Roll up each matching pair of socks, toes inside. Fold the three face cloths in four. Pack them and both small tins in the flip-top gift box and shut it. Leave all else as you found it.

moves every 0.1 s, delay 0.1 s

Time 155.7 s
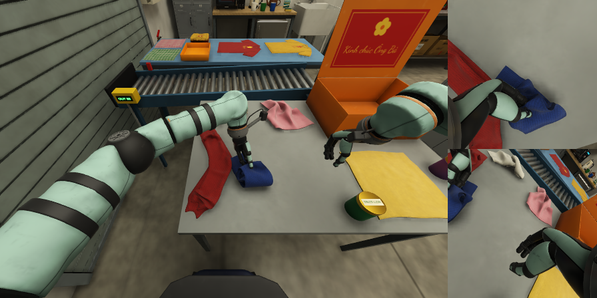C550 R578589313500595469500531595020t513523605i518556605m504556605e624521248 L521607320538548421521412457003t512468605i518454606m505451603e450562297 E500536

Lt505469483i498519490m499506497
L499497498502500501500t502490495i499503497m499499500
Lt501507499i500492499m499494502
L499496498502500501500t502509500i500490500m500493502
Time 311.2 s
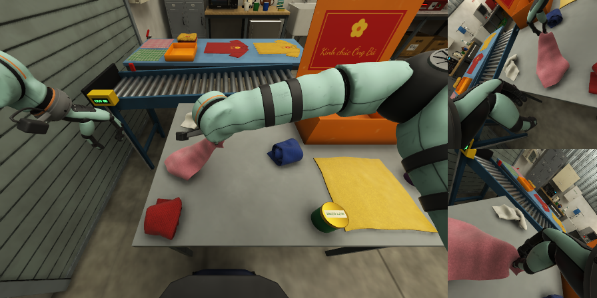C550 R493587331500600505500495600000t511530604i518542605m504544607e566526296 L424574317490599486445483418033t513484604i518438605m503437605e371532246 E500536

R524514504 L509502496500498500500
R524513504 L509502496500498500500e502498505
R524513503 L509502496500497500500e502498505
R523512503 L508502496500497500500e501502505
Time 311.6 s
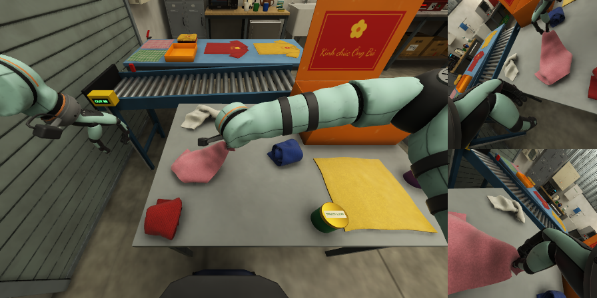C550 R503594333500600505500495600000t511530604i518542605m504544607e575531296 L427576316491598485448483416033t513484604i518438605m503437605e371532247 E500536

R523511503 L509503496500497500500
R523509503 L510503497500497500500
R524509503 L510503496500497500500
R524508503 L510503496500497500500
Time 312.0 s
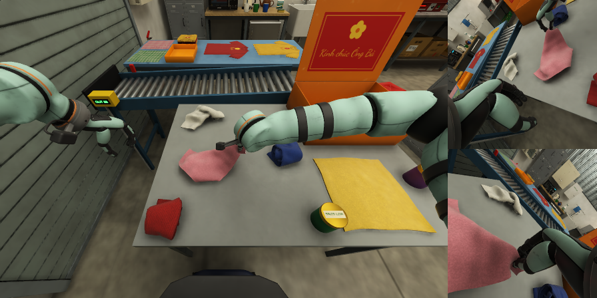C550 R514601336500600505500495600000t511530604i518542605m504544607e584535294 L431579315492598485453483413033t513484604i518438605m503437605e371533249 E500536

R523507503 L511503496500497500500
R522507503 L511502496500497500500
R518506502 L508502496
R513503501 L506501497500498500500
